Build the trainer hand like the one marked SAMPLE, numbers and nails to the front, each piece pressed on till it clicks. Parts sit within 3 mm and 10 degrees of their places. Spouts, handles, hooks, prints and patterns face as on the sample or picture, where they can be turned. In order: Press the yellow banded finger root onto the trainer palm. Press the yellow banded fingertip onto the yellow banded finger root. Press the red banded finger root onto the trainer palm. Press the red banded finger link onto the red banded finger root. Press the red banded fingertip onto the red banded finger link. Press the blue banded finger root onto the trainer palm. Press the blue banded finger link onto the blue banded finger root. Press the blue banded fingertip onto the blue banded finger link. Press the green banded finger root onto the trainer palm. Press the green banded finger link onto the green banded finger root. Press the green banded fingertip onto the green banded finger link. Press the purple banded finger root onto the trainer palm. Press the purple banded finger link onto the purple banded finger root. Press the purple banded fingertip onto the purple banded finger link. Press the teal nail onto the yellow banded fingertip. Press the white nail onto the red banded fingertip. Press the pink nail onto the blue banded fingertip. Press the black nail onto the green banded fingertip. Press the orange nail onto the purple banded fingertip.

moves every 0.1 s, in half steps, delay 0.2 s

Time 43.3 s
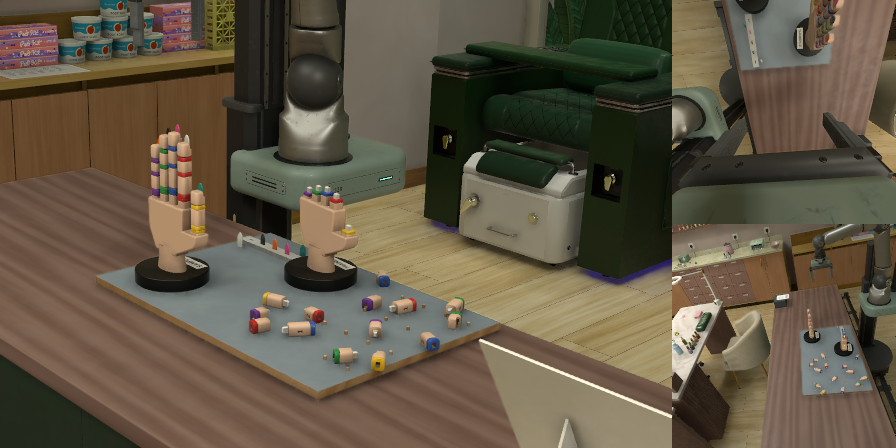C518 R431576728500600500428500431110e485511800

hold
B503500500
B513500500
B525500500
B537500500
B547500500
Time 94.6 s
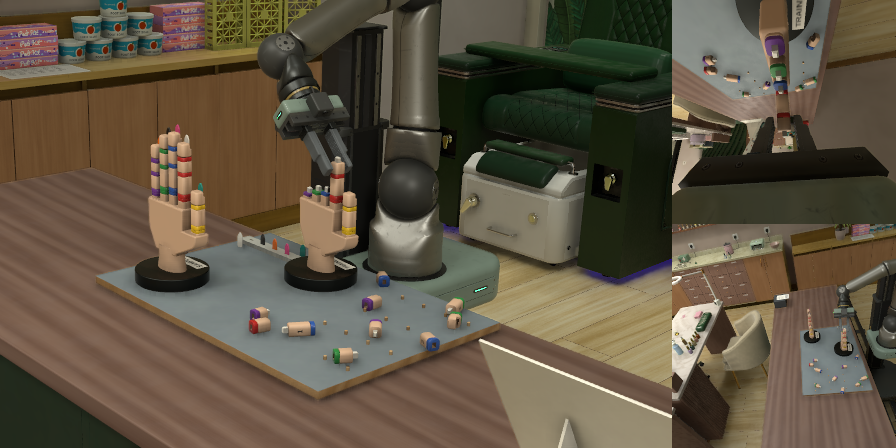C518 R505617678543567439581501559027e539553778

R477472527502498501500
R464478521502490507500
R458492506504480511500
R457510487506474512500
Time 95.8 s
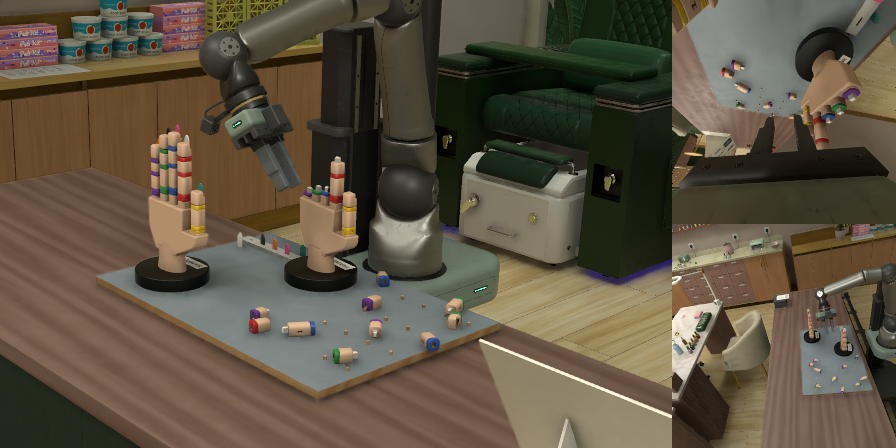C518 R486623670548582468544509589027e527555745

R484534455502468517500
R486534452501470518500e482524451
R487534450501470518500
R488534453500470520500
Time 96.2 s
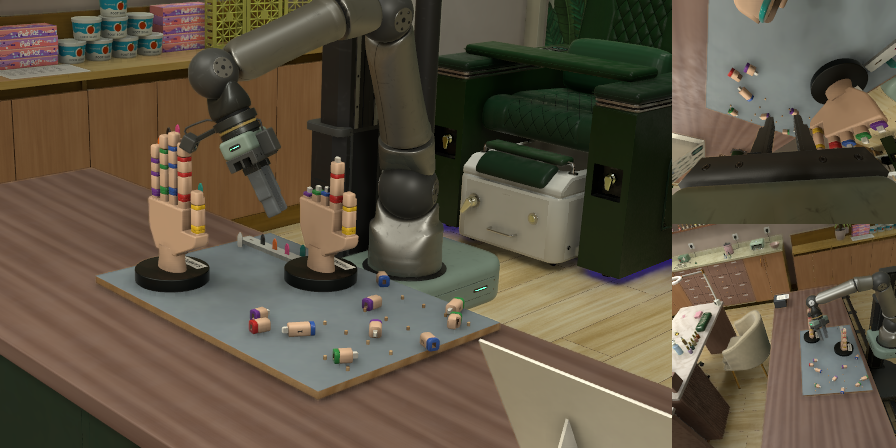C518 R482630659543588482518511598027e523560731

R492534451499470522500
R492534451499472522500
R493536452499472522500
R496538452499472522500
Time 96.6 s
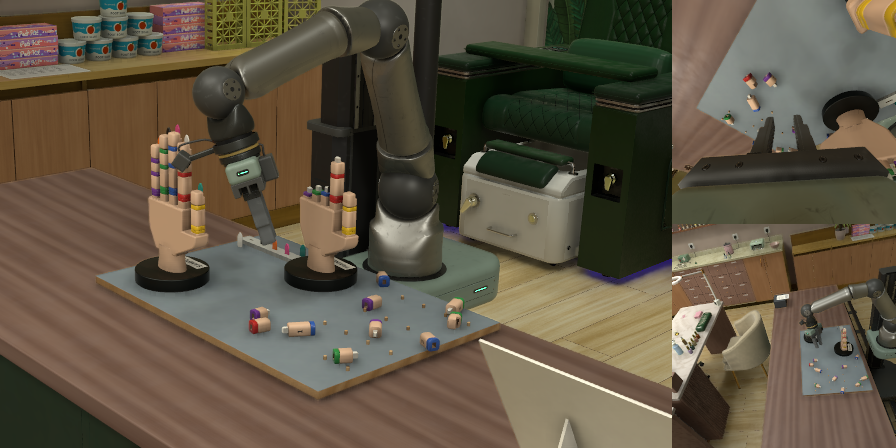C518 R479638648532594491493511599027e520566720

R496538452500472523500
R497540455500472523500
R497542458500472523500
R498544463501474521500
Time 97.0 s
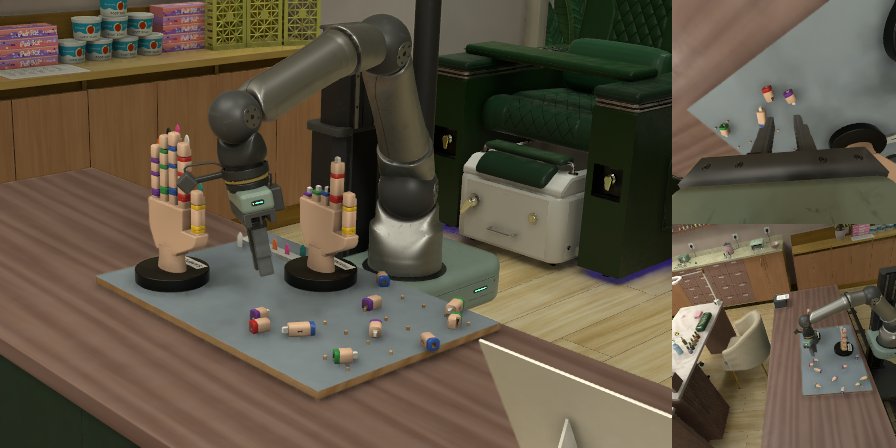C518 R478646638517598497470508595027e521571712

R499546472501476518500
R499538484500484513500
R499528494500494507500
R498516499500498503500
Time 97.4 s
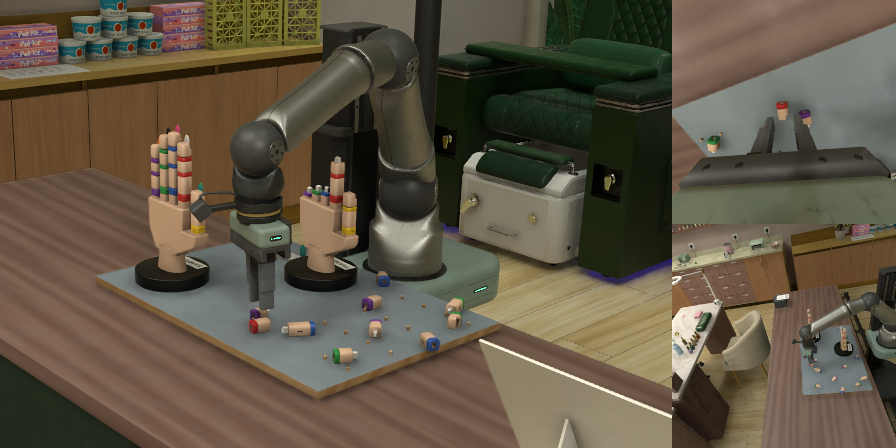C518 R478656630503600500452501587027e524576705

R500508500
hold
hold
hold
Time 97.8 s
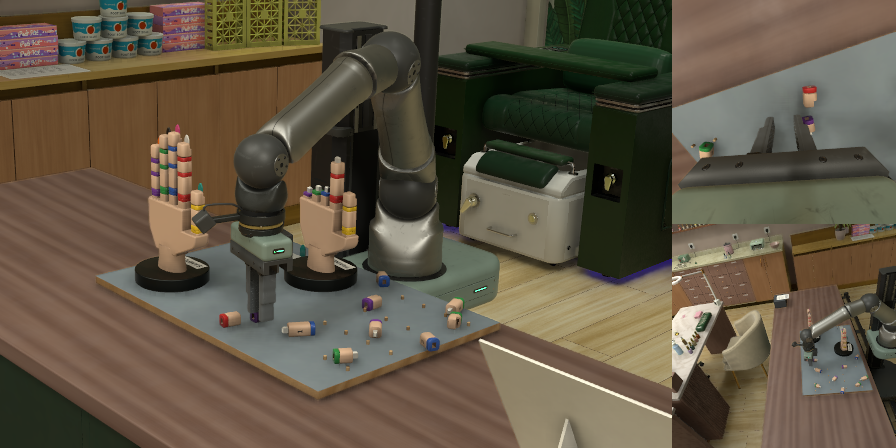C518 R478660630501600500450500587027e525577703

hold
R489488504495498506500
R474478511493498512500
R460482520491498516500
R450494523490498517500
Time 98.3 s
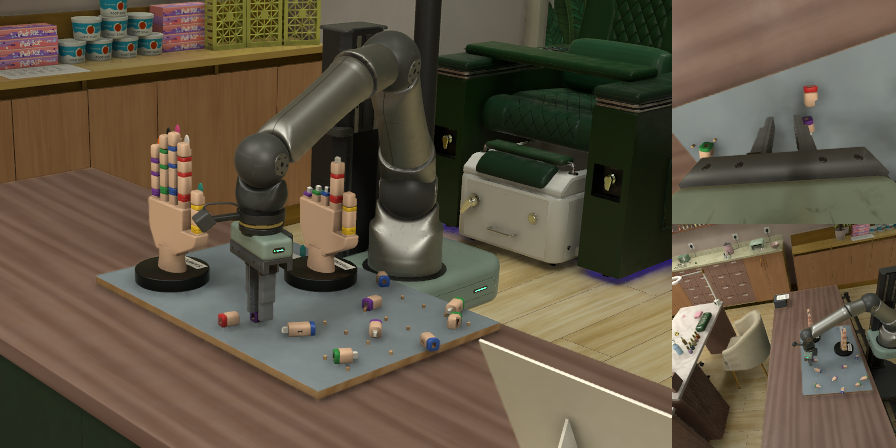C518 R477659630499600499449500586027e525576704

R458506519491498516500
R473518512493498512500
R486514505497500508500
hold
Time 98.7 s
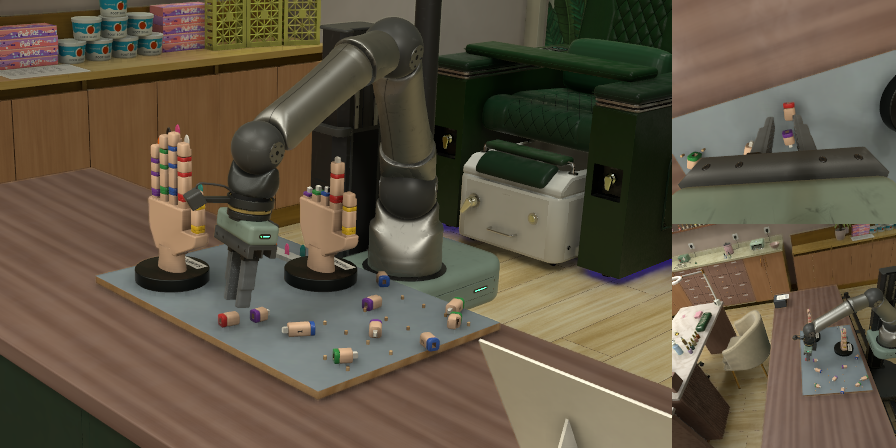C518 R468657635487599491448500585027e526572709

R501502498
hold
hold
R500512500500498500500
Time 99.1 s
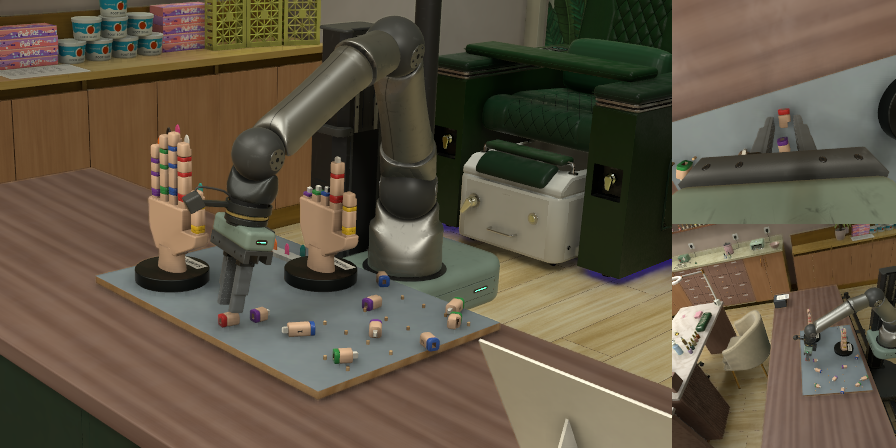C518 R466659635484598490448500585027e527571710

R500524500500496500500
R500528500
R500524500
R500516500
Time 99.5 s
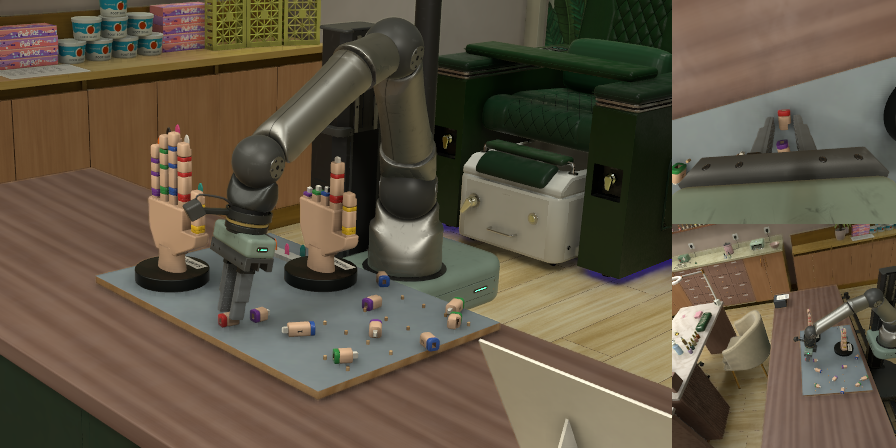C518 R466662635484598490447500585027e526572709

hold
R499500502
R499500502500500500473
R500500500
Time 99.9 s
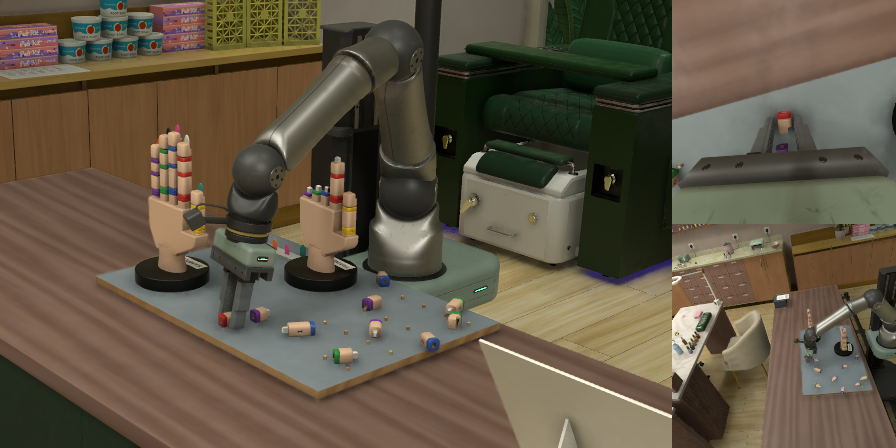C518 R466665635484598490446500584027e526573708

hold
hold
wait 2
R500484500498500499500
R502468501498504496500
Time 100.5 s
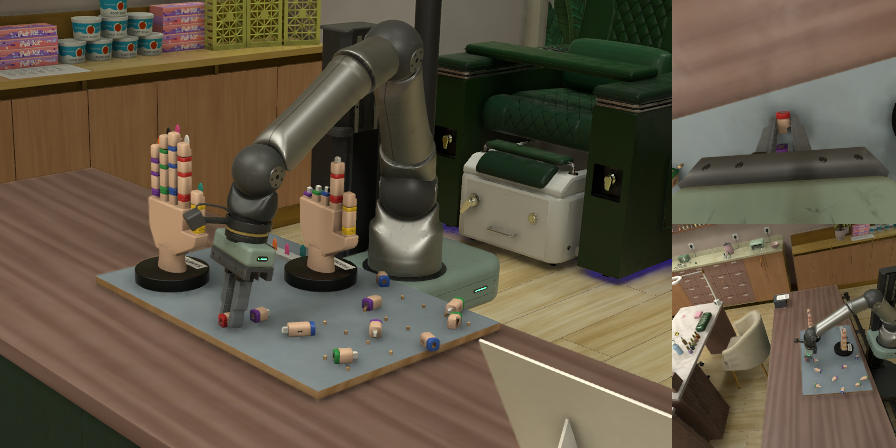C518 R466665635484598490446500584018e526573708

R505458504494510488500
R509454504491516478500
R514452511489520474500
R521454516489522472500
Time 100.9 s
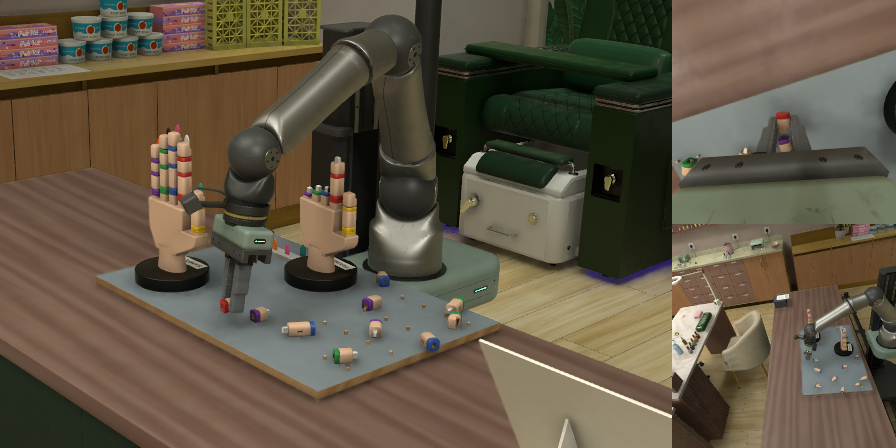C518 R467658636490599487451506587018e525571711

R523456520490522470500
R523458520490520470500
R526460522491520468500
R526458525493522470500
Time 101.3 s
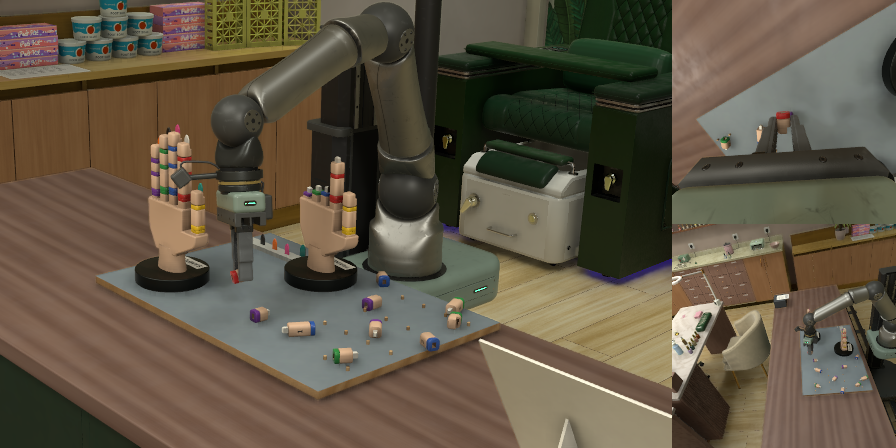C518 R471648639508598479470522593018e523567718

R525460527493522470500
R527462528494520468500
R525462527494520468500
R528462526493520470500
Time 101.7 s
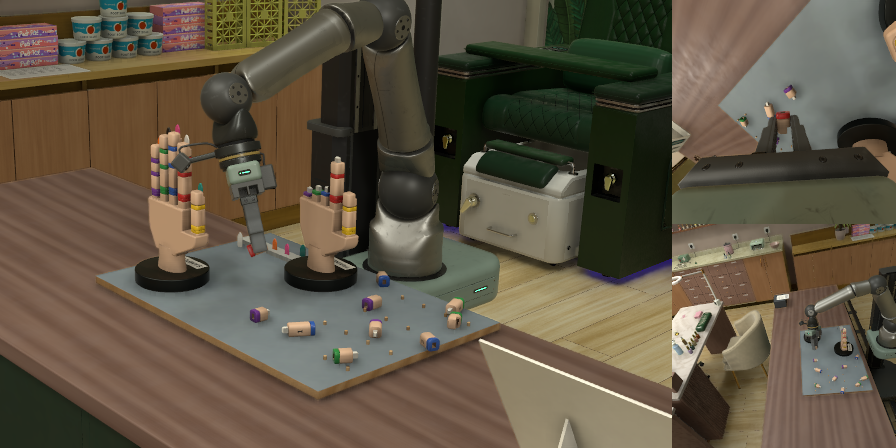C518 R477639645527592470492533594018e522563725

R527462528493520470500
R528462529494520468500
R527464528494520468500
R527464528495520471500
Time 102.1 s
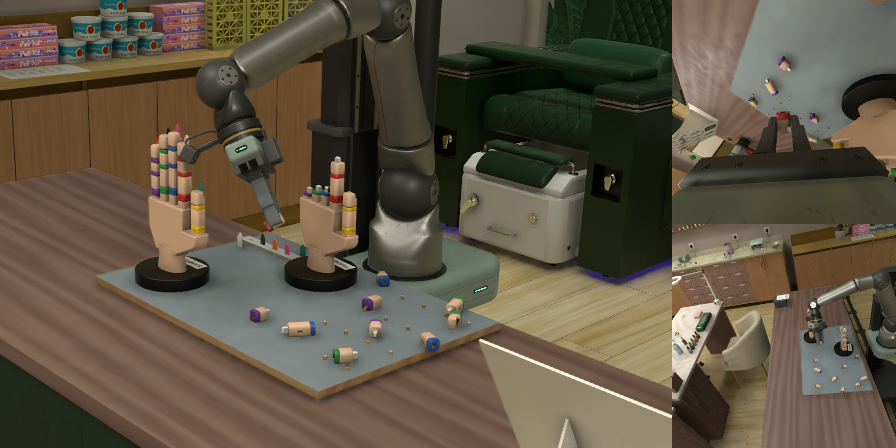C518 R483630651542582460515537592018e522559733

R527464531495520471500
R527464531493520470500
R527466531494520468500
R525466529494520468500
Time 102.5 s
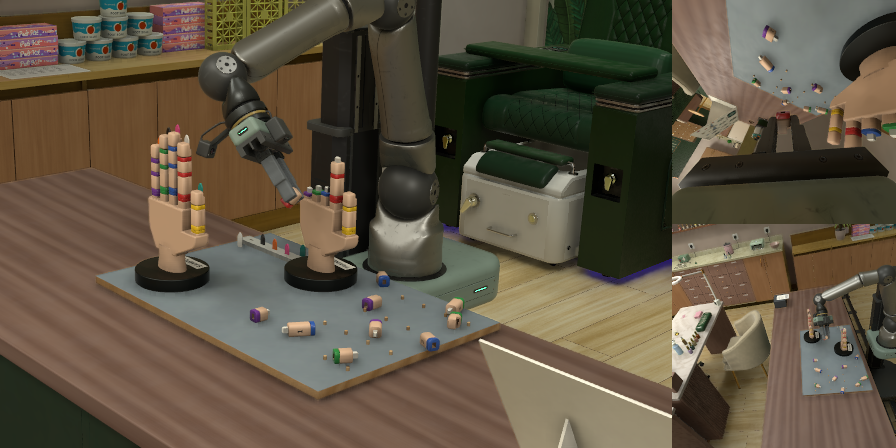C518 R489622658553568449538535586018e524556742

R524466531493520470500
R526466532493520470500
R529466532494518468500
R526468532494518468500
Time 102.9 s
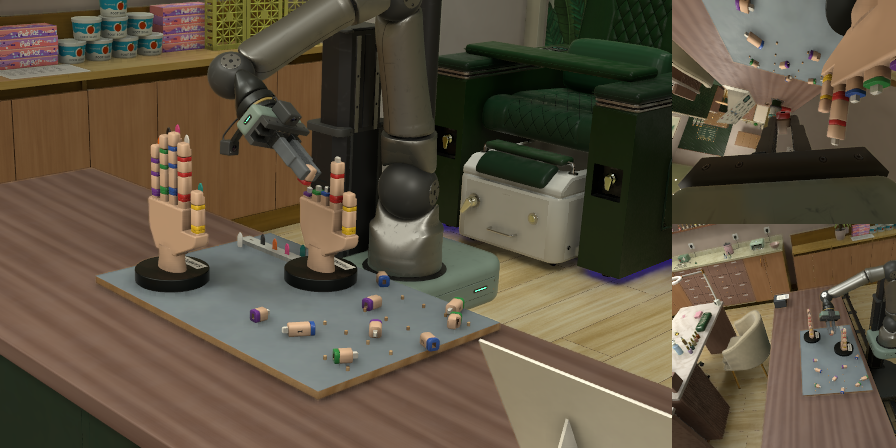C518 R495614665558552437559527576018e528554752

R525470534494518468500
R525470534495516466500
R526476532494514468500
R523482530495512471500
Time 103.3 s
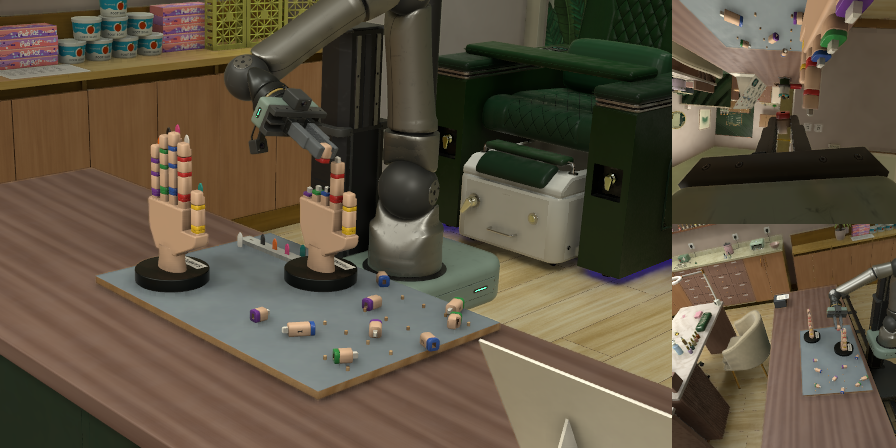C518 R501607672559533426574514566018e533552763

R516496522497508480500
R507508510500504490500
R503510502
R500508500
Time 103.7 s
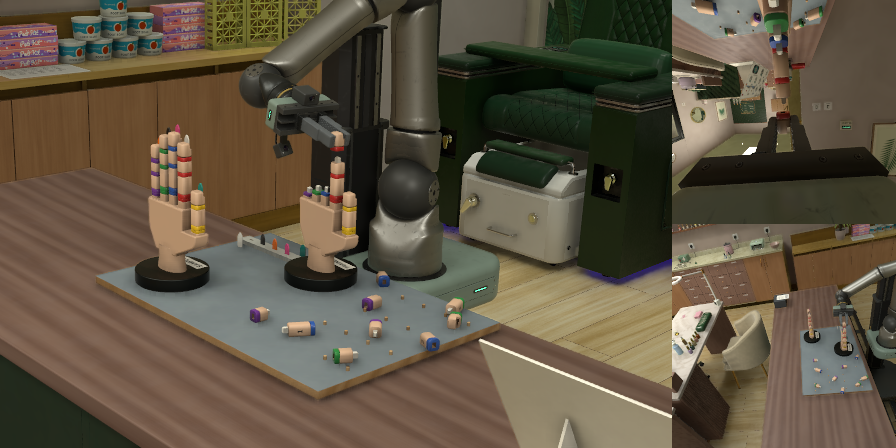C518 R505604678558520421581501559018e537552771

hold
R500502500
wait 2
R501506498498500499500
R501512498
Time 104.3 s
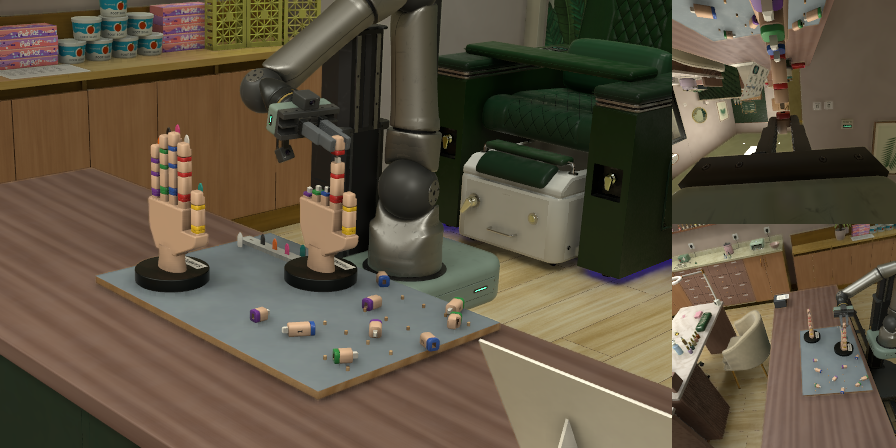C518 R505606678558520421581500559018e537552770

R501518498
R500520500502500501500
R501526498505500504500
R501528498508500503500
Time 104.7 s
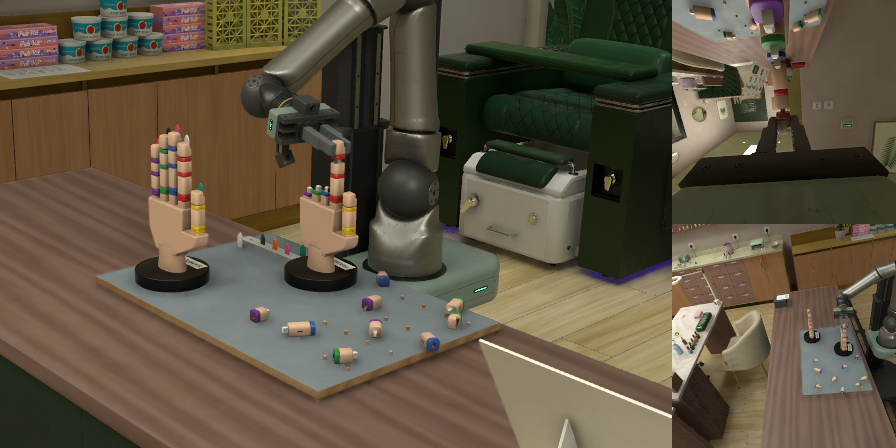C518 R506608677558518420581500559018e536552769

hold
hold
hold
R501512498503500502500
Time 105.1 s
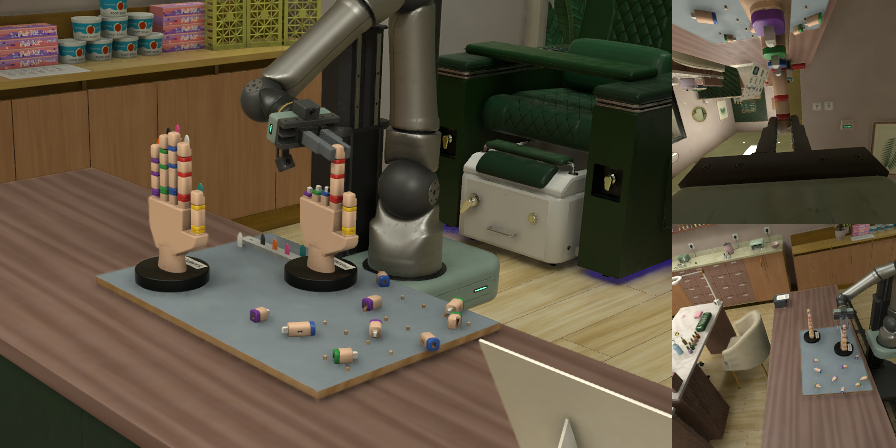C518 R506609678558519421581501559018e536552768

R500504500502500501510
R500504500502500501508
hold
hold
R500498500
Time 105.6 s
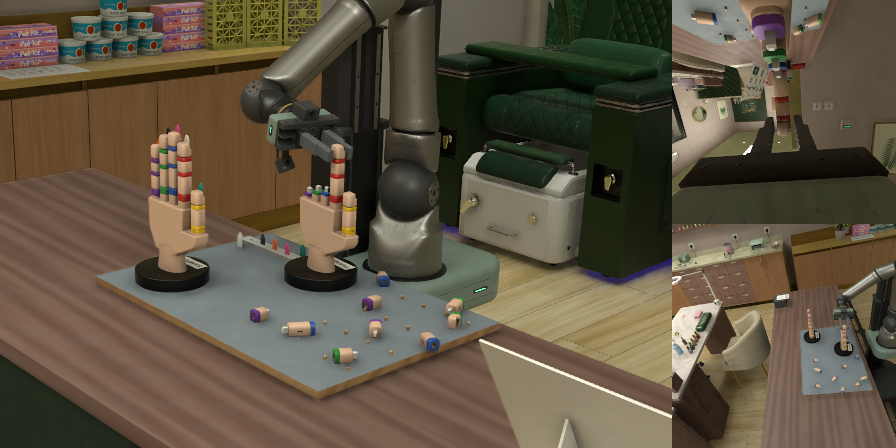C518 R506610678558519421581501559026e536552768

hold
hold
hold
R500480500
R500462500
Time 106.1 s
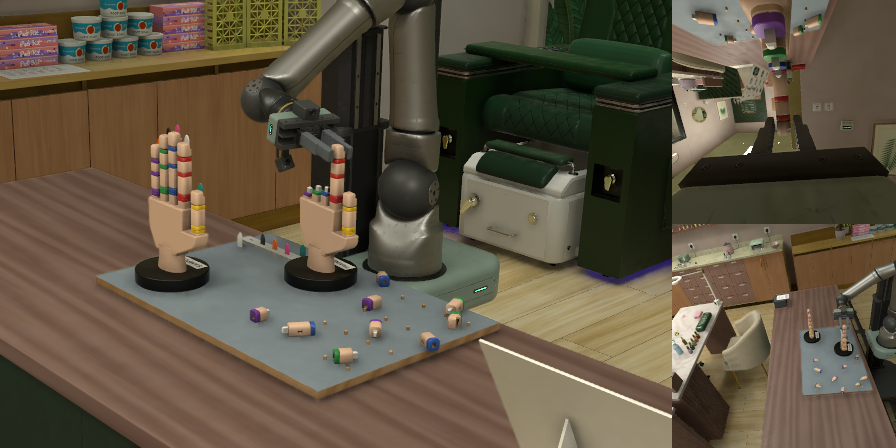C518 R506610678558519421581501559026e536552768

R500454500
R501460498
R500476500
R500492500
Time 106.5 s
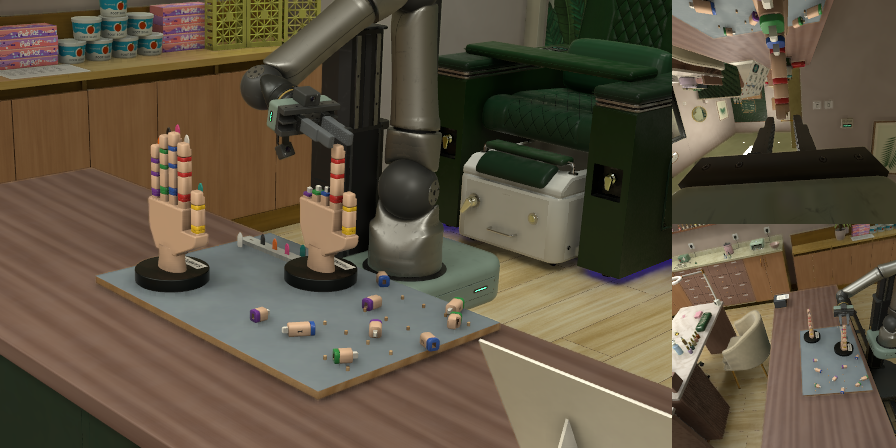C518 R506603678558520421581501559026e538552772

hold
hold
hold
hold
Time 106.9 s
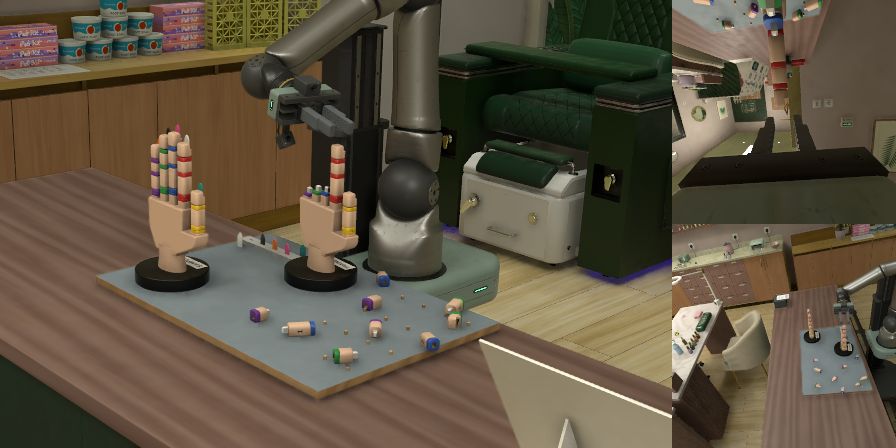C518 R506600678558519421581501559026e539552773

hold
R497502500
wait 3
B495500500
B483500500
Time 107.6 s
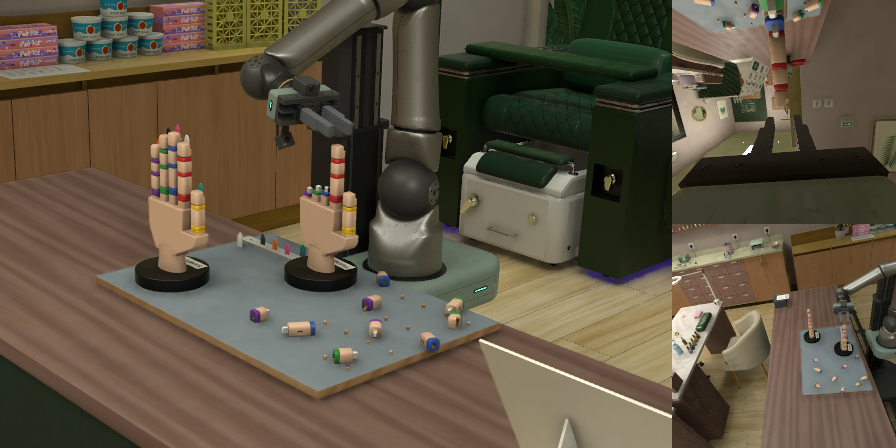C518 R505600678558519421581501559026e538552773

B470500500
B466500500
B472500500
hold
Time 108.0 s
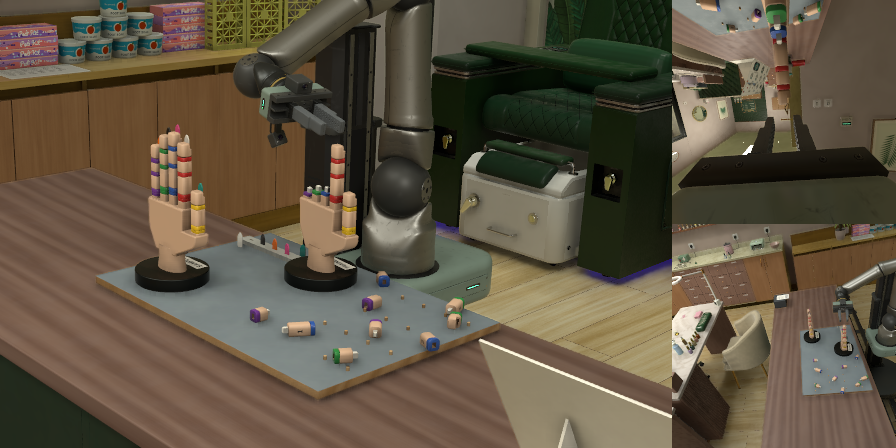C518 R501600682558519421581501559026e534552778

hold
hold
hold
hold
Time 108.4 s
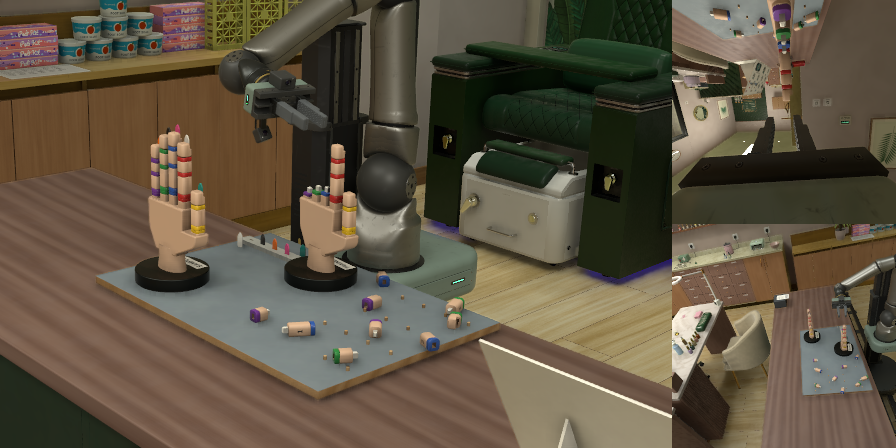C518 R496600688558519421581501559026e529552783

hold
hold
R499496492504500505500
R497496480507502510500
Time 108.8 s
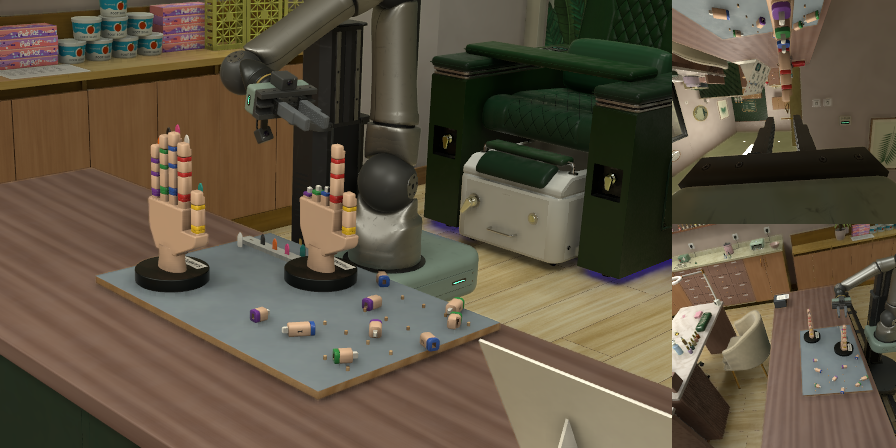C518 R496600688558519421581501559026e529552783

R497506465511502518500
R494520455515502526500
R493530450517502530500
R493532450517500530500
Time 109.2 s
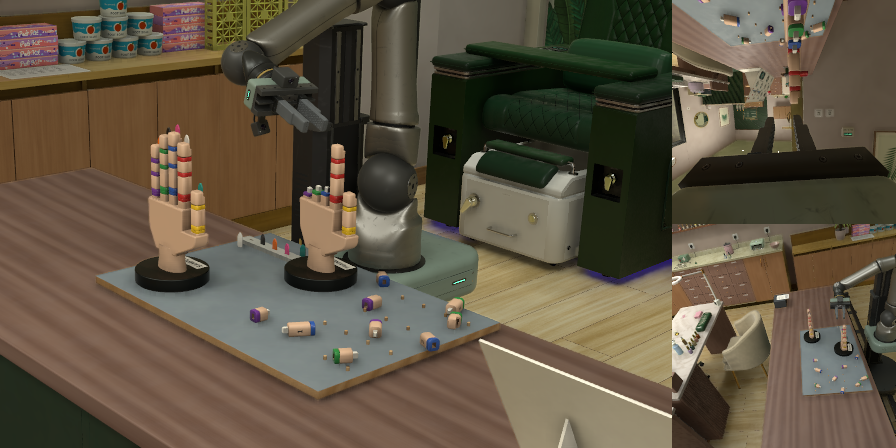C518 R495601682554531422581506558026e529552783

R493534450517498530500
R492536451516496532500
R493534452514494531500
R493534452515492529500
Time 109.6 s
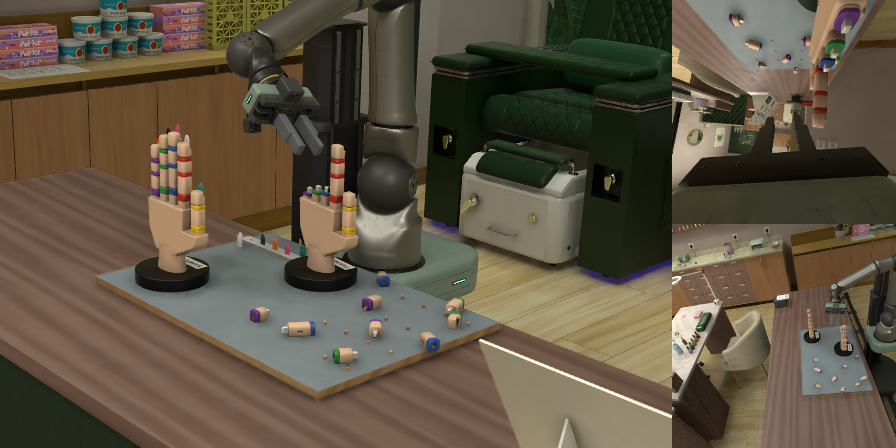C518 R494608671545553428578517561026e527552777

R493536452515490529500
R492536454514486528500
R494536455512482527500
R495538456512478524500
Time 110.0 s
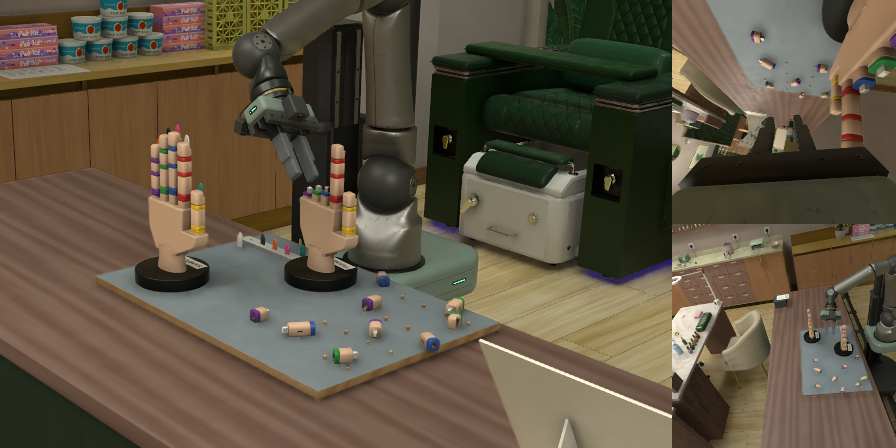C518 R492616660536570438568526569026e524553768

R497536458513474520500
R497536458514472515500
R497538458513470510500
R499538459511468506500
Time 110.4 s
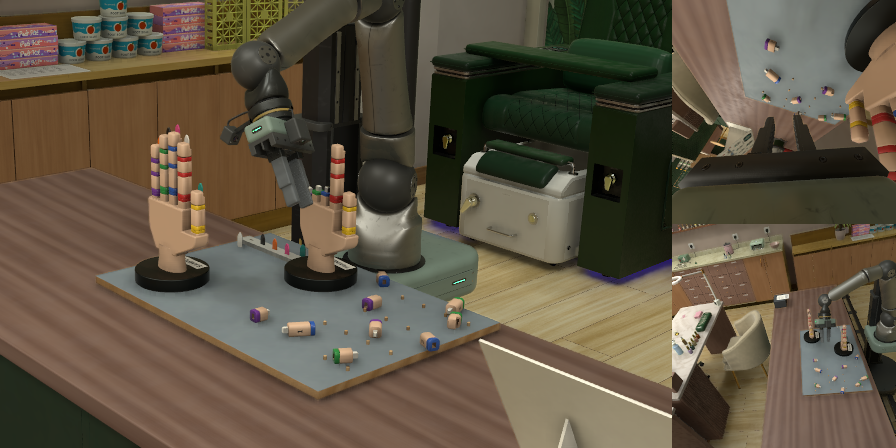C518 R491624650533581452549529583026e520555754

R499538462512468501500
R499538462512468497500
R499540462512468494500
R502540464510468490500
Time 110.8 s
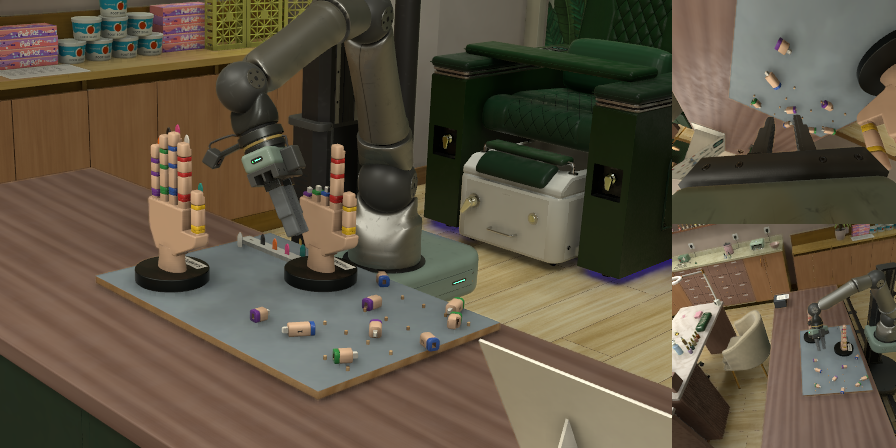C518 R491633641540586470526521594026e514562736

R503542467511470488500
R500544467512472487500
R503544470512472484500
R502546474513472482500
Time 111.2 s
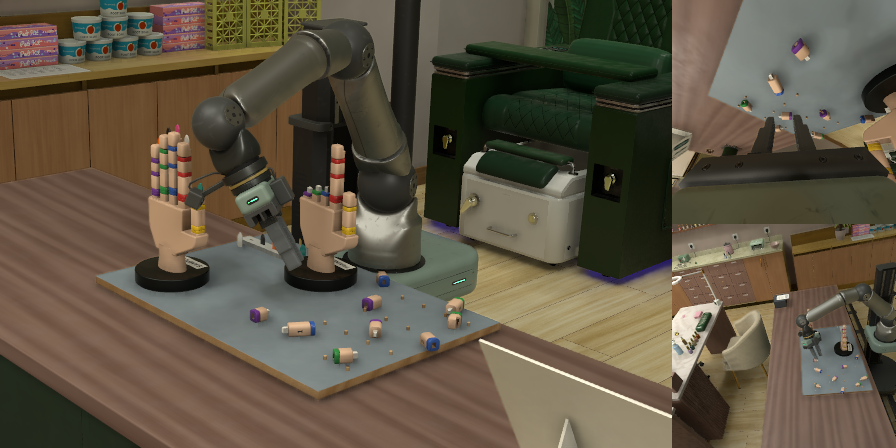C518 R491642633552585489503511599026e506575719

R502548481513474482500
R501548488510478483500
R502538494507486488500
R500528500505494494500
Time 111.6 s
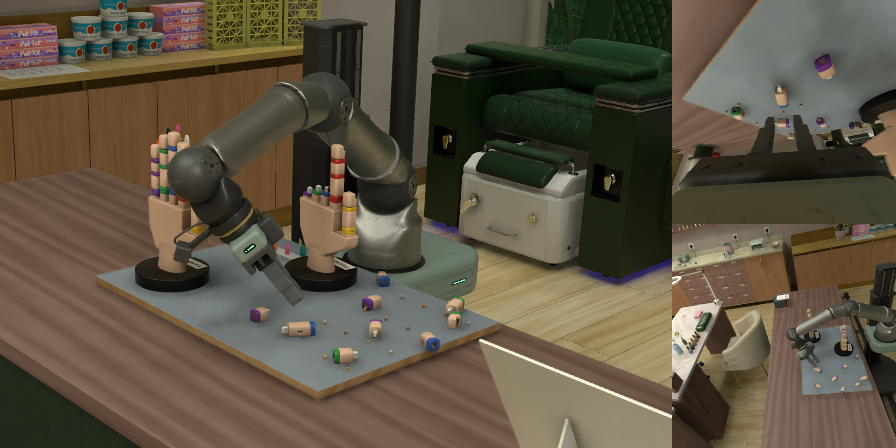C518 R491652628562578509483502599026e497594703

R500516500
hold
hold
hold
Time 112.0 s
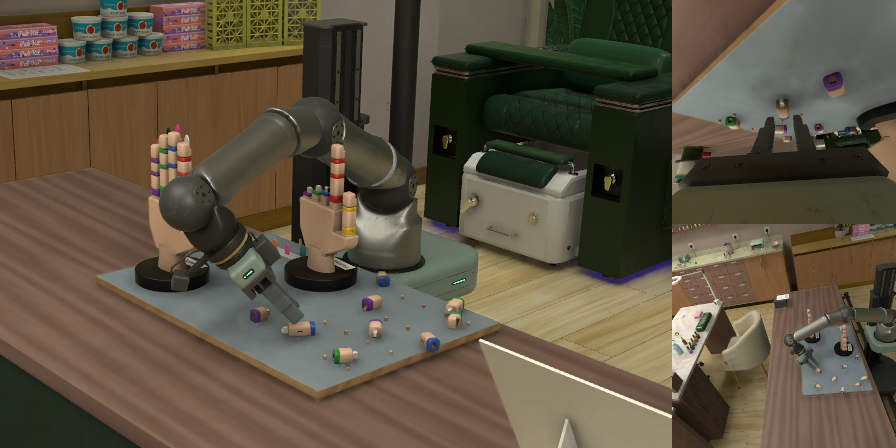C518 R491658627565574515478500598026e494604699

hold
hold
R503500500
hold
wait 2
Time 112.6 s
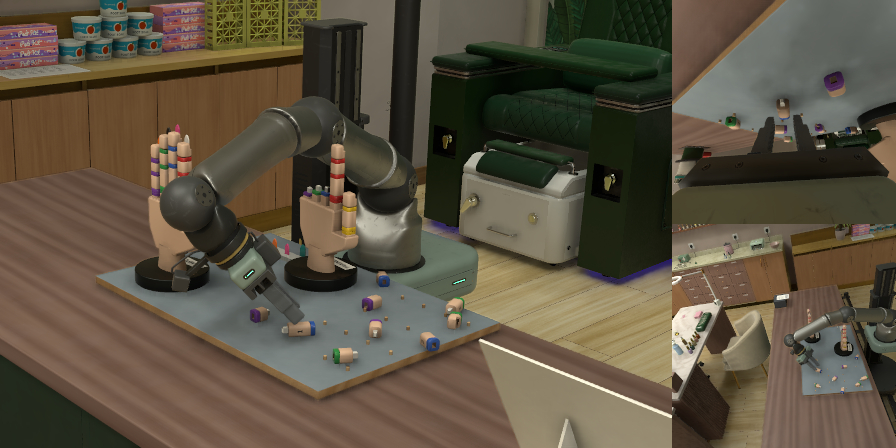C518 R491658627565574514479500598026e494604699

R500510500
R500522500
R500528500
R500524500
R500514500
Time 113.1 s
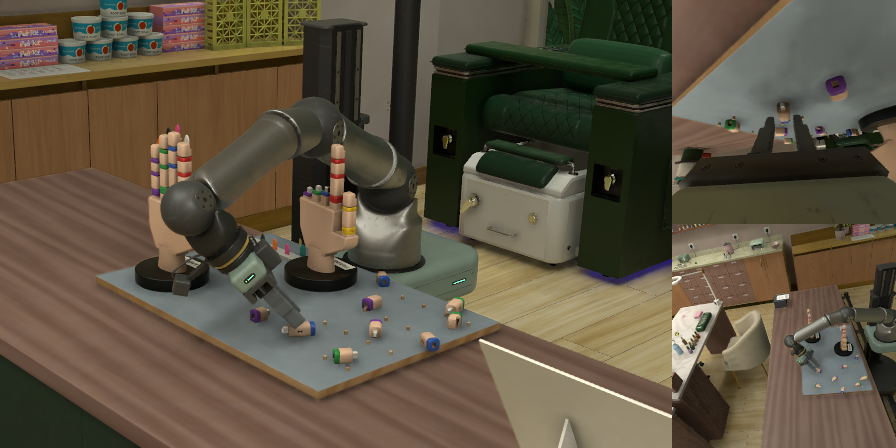C518 R491660627565574514479500598026e494604699

hold
R500500500
R500500500500500500474
hold
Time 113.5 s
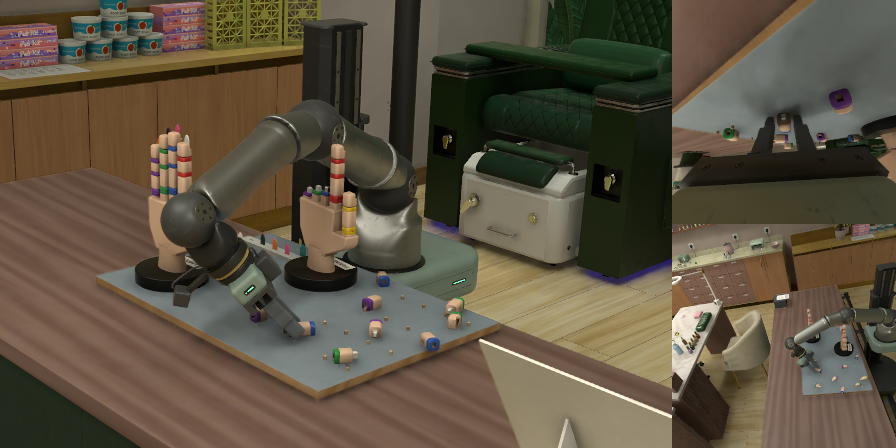C518 R491663627565574514479500598026e494605698

hold
hold
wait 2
R498484499497498500500
R497468500494496501500
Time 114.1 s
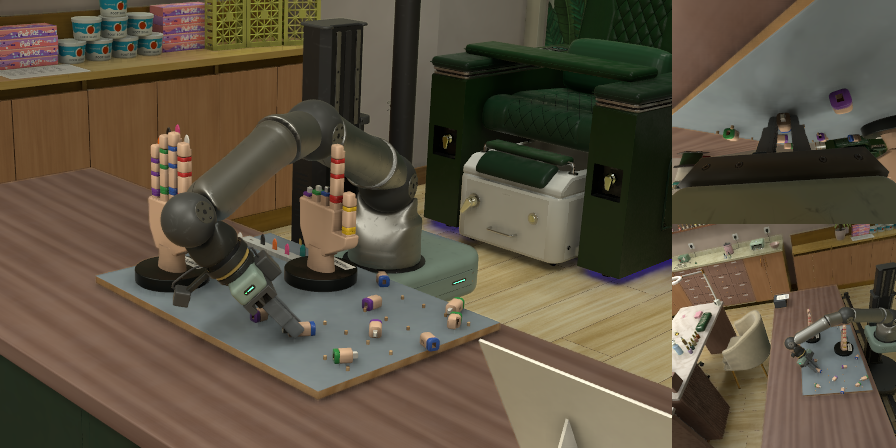C518 R491663627565574514479500598018e494605698

R492460501486490505500
R486458502480484507500
R481456506474482508500
R477458510473480509500
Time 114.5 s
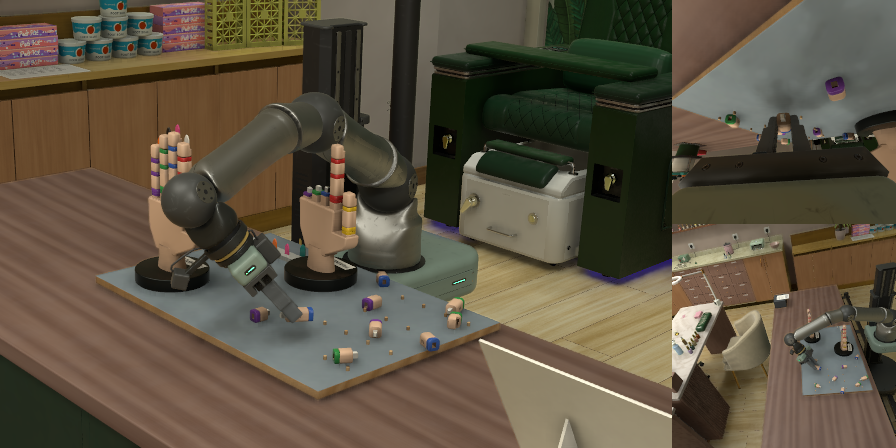C518 R490656627563577512473507596018e495602700

R476460515472478511500
R478462519472476511500
R479462524473476512500
R481462528473478512500
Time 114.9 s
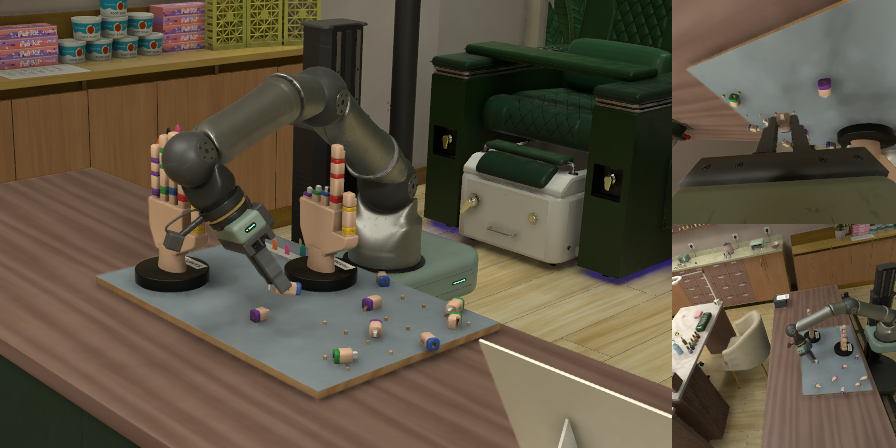C518 R485647630555583504457524587018e496593706

R486464532474476511500
R489468534474476511500
R492470537476476512500
R495468539476476512500
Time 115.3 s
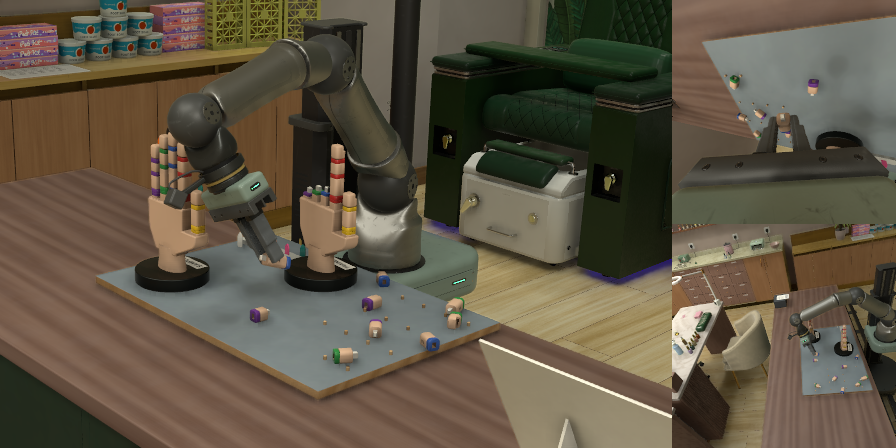C518 R482639637548588496439536571018e498581715

R500472540474474511500
R501474541474474511500
R504474541476474512500
R506476542476474512500
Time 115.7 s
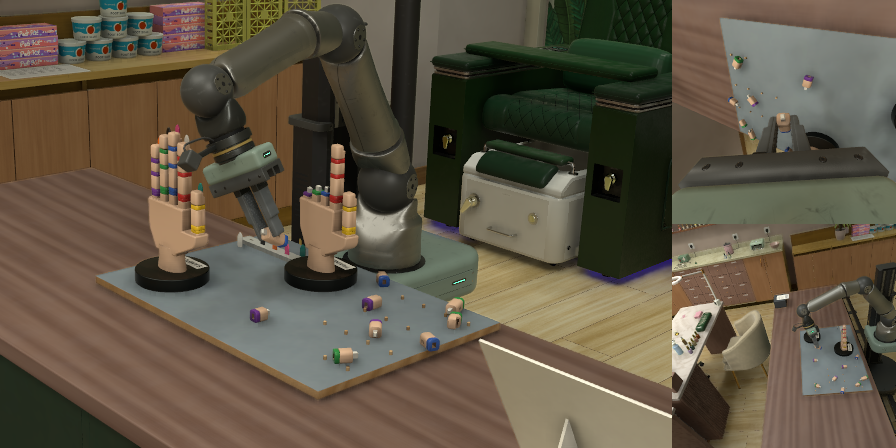C518 R481633645542590487424542549018e503569728

R510478543476474509500
R510478543476474509500
R513478542476474509500
R516480542474474508500
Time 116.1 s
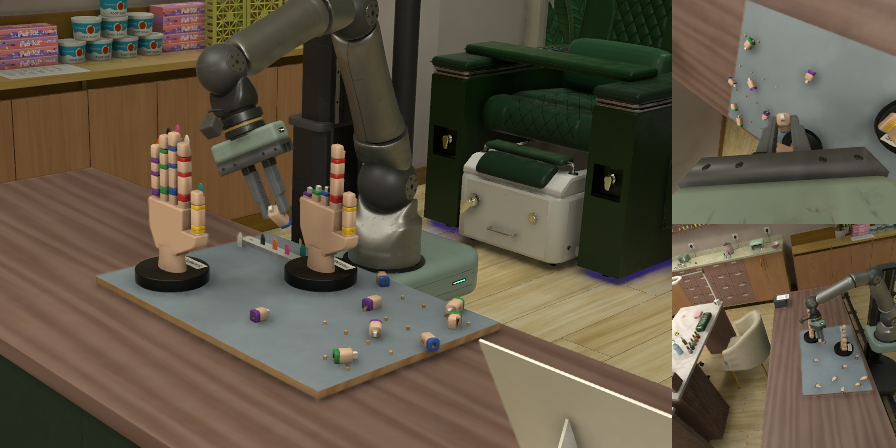C518 R483628655538590477413543524018e508561742

R516482542474474508500
R517480540474476508500
R520480540474476508500
R521482541476474509500
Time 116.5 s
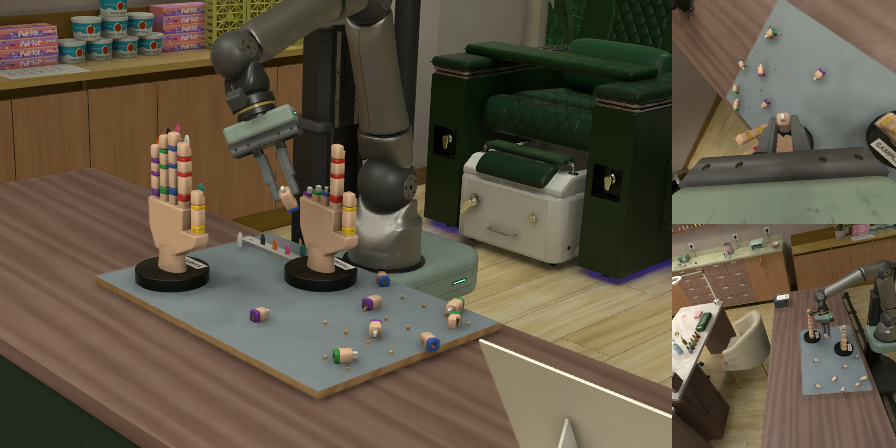C518 R486623664537587467408539498018e515556755

R523484543474474508500
R523484543473476509500
R523484540473478509500
R525484539473476509500
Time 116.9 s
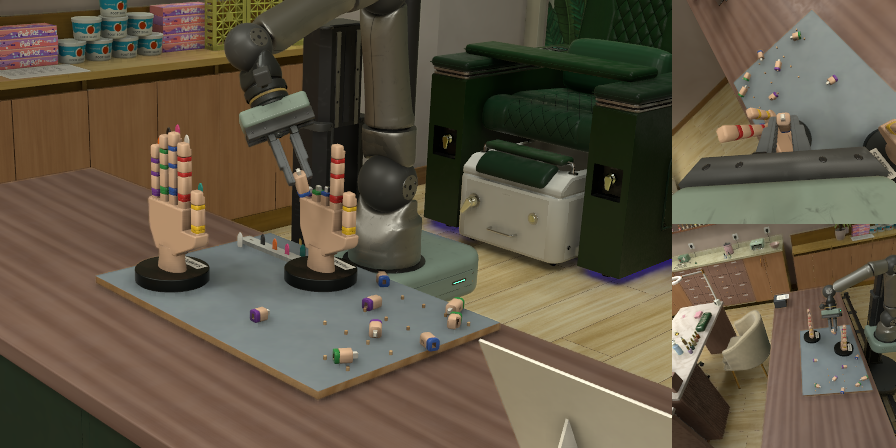C518 R491619674539581456408530473018e523553767

R528486539473476509500
R529486537473478509500
R527490523473480509500
R524496508474482511500e523502520
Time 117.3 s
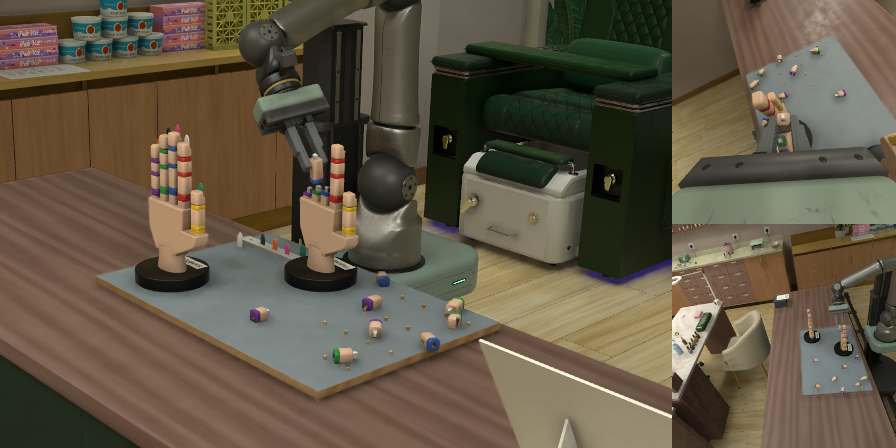C518 R497616683542574447413514452018e531552778

R512506497484488508500
R503510492492494504500
R499510494
R500508500
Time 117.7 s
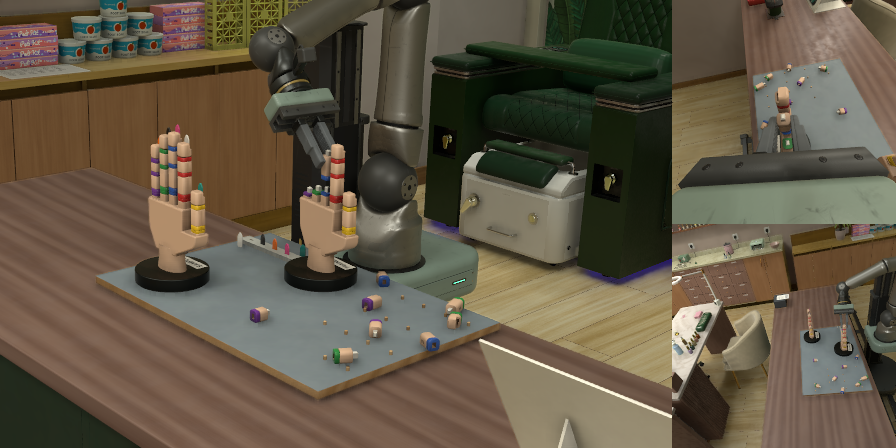C518 R501616684543568440419500442018e536552783

hold
R500502500
hold
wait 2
R500504500
